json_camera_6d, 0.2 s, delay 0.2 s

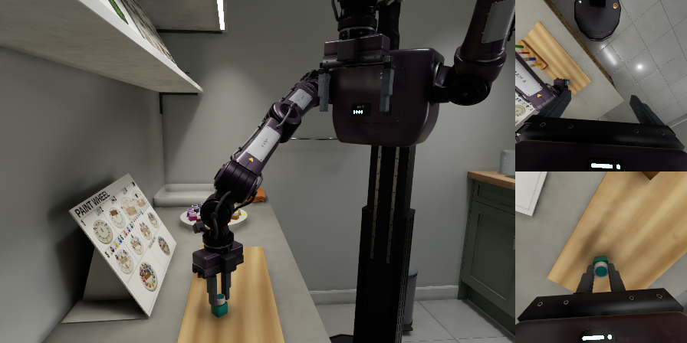R -89 290 731, -1 98 18, 71 -12 69, 25. L 183 -128 611, -1 98 18, 78 12 -62, 110. Base. Camera 470, 1 -98 -18
{"right": {"position": [-0.089, 0.290, 0.731], "rotation": [-0.703, -0.133, 0.698, 0.711, -0.123, 0.693], "gripper": 0.025}, "left": {"position": [0.183, -0.128, 0.611], "rotation": [0.629, -0.137, 0.765, 0.778, 0.120, -0.617], "gripper": 0.110}, "base": [0.000, 0.000, 0.000]}

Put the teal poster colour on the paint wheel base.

{"right": {"position": [-0.086, 0.267, 0.735], "rotation": [-0.699, -0.137, 0.702, 0.715, -0.119, 0.689], "gripper": 0.000}, "left": {"position": [0.183, -0.128, 0.611], "rotation": [0.629, -0.137, 0.766, 0.778, 0.120, -0.617], "gripper": 0.110}, "base": [0.000, 0.000, 0.000]}
